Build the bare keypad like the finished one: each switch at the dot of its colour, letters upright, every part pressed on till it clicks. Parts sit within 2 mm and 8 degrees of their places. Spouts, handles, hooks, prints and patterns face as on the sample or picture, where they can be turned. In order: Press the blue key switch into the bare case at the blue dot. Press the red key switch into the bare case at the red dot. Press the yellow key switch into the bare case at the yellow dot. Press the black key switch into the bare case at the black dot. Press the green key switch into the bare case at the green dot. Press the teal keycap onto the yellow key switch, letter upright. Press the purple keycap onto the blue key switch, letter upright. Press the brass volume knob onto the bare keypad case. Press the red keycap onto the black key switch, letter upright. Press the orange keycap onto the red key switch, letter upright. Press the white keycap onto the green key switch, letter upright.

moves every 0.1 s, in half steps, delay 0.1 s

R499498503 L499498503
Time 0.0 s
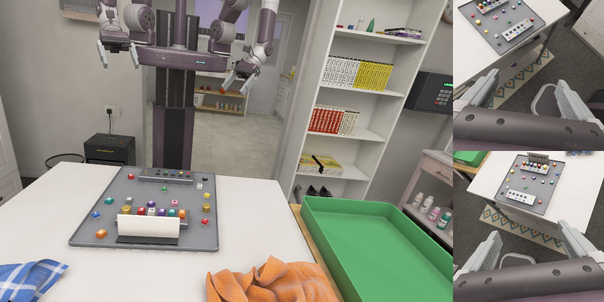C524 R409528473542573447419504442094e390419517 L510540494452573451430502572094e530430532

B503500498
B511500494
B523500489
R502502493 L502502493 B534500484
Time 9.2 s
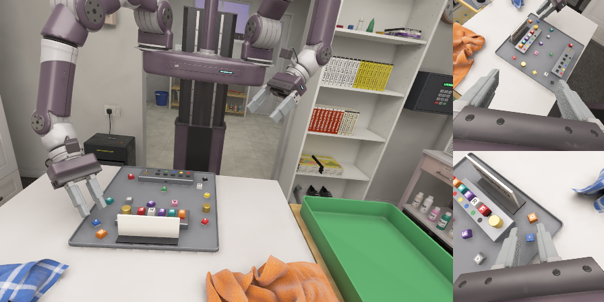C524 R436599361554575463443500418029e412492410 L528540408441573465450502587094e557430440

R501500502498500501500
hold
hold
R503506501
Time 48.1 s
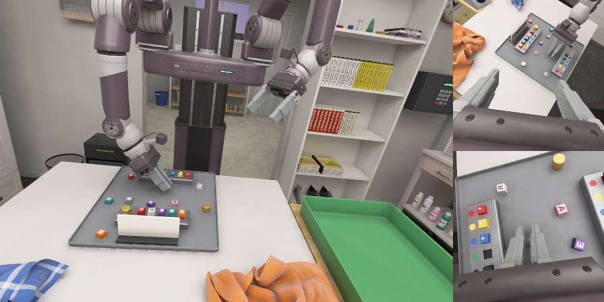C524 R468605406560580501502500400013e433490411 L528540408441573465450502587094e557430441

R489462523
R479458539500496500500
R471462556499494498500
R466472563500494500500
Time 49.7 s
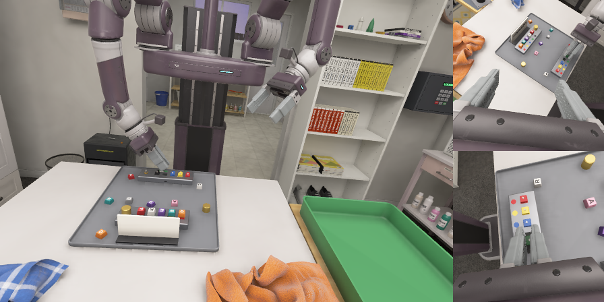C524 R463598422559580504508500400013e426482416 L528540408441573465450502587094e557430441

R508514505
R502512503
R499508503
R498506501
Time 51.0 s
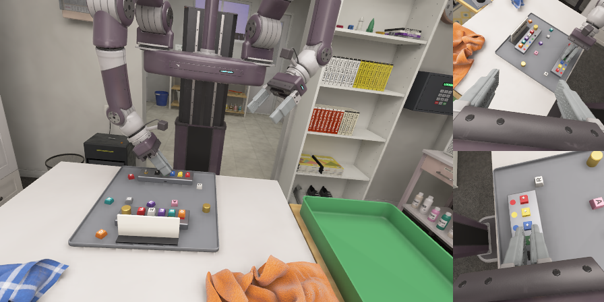C524 R464602423560580504507500400012e428487416 L529540408441573465450502587094e557431440

R499500503501500502516
hold
hold
R499498503
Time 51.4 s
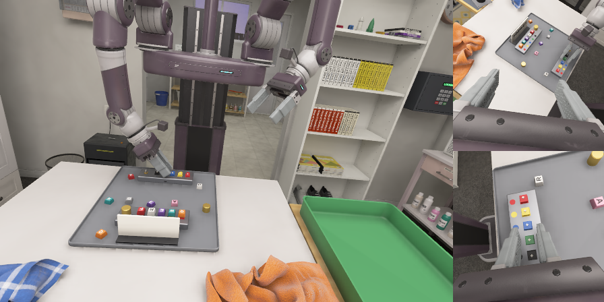C524 R464602423560580505507501400028e428487416 L528540408441573465450502587094e557431440

R498494501
R496486498
R491478489498502501500
R477478470498506501500
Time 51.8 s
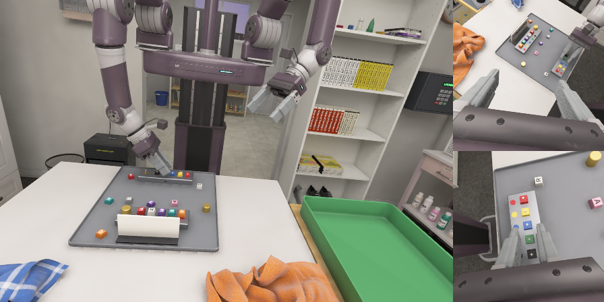C524 R464600422559580505507500400028e428485416 L528540408441573465450502587094e557430441

R461482451501510502504
R447490434501514502500
R440496424499516503500
R437502421499516503500
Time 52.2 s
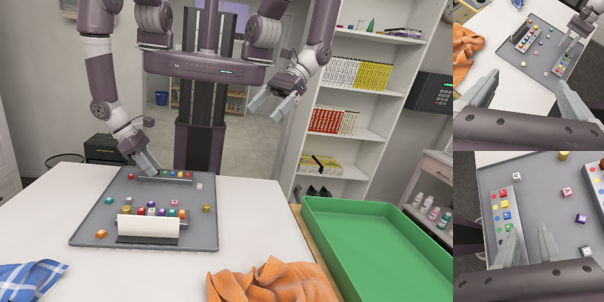C524 R455597411559581500499500400032e422481415 L528540408441573465450502587094e557430441

R437504421500516504500
R437506421500516504500
R441508426499516503500
R450508437499514503500
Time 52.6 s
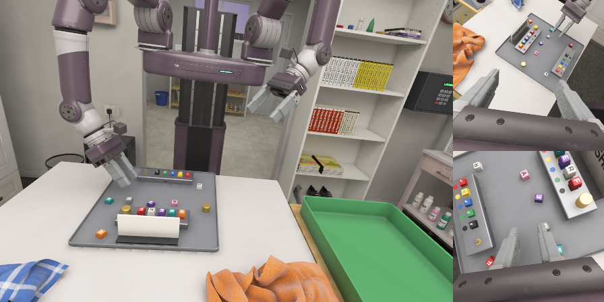C524 R442598394556582493487500401032e413482412 L528540408441573465450502587094e557430441

R461508451499510503500
R474506469499506503500
R487506482499504503500
hold
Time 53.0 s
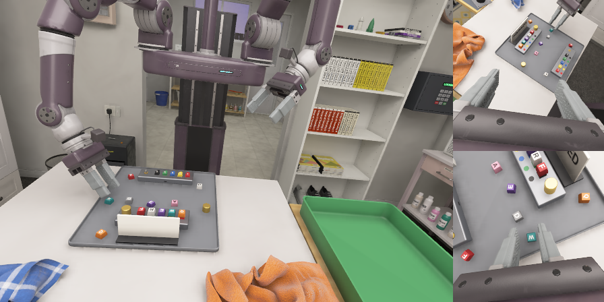C524 R434600384555583490481500402032e409486411 L528540408441573465450502587094e557430441

hold
hold
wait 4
R507508503
R509516504
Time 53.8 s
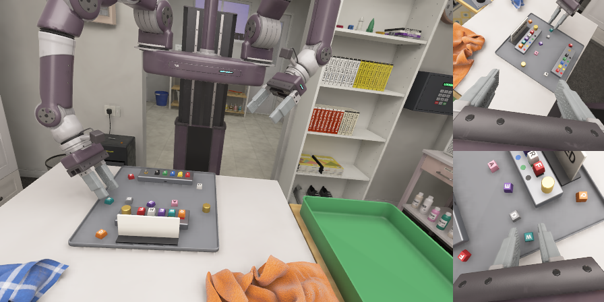C524 R434600384554583489480500402032e409486411 L528540408441573465450502587094e557430441

R509522504
R505522504
R502518503
R501512502
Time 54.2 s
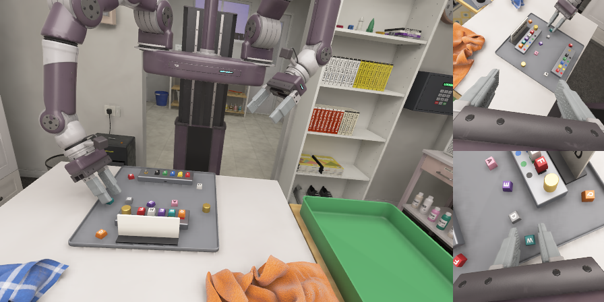C524 R436605384554583489480500402032e410491411 L528540408441573465450502587094e557430441

hold
hold
hold
R499498503500500500468
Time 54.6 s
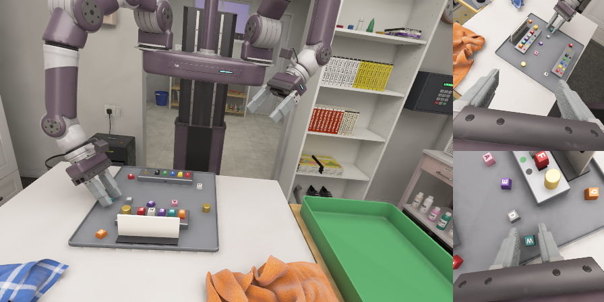C524 R436607384554583489480500402032e410493411 L528540408441573465450502587094e557430441

hold
hold
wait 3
R503488505500498500500
R507478507500492500500
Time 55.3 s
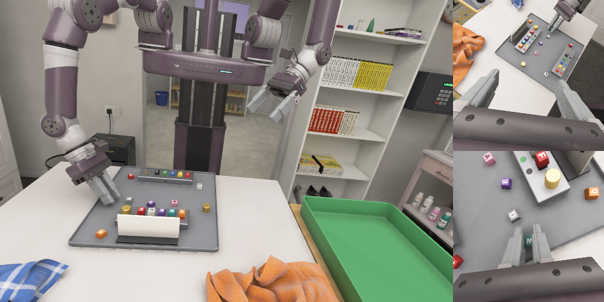C524 R436607384554583489480500402017e410493411 L528540408441573465450502587094e557430441

R516476514500482500500
R523480521499474498500
R527484525499468498500
R529486529500464500500
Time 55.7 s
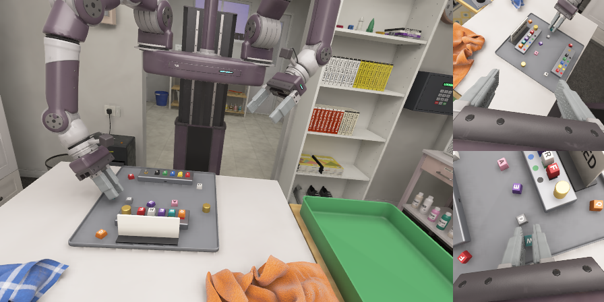C524 R438603387555583495492500400017e412488410 L528540408441573465450502587094e557430441

R531488531500462500500
R529490529500462500500
R529492529502462499500
R529492529502462499500
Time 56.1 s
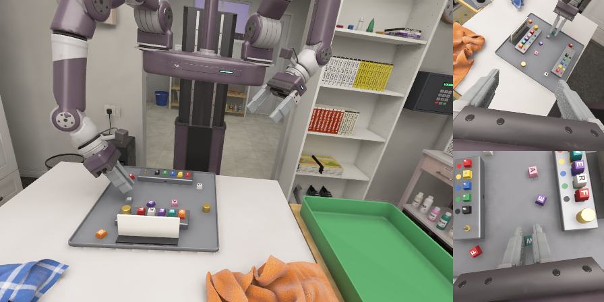C524 R445600392554583510519499402017e417486408 L528540408441573465450502587094e557430441

R531492531500462500500
R529492529500462500500
R528492530500464500500
R528492530500464500500
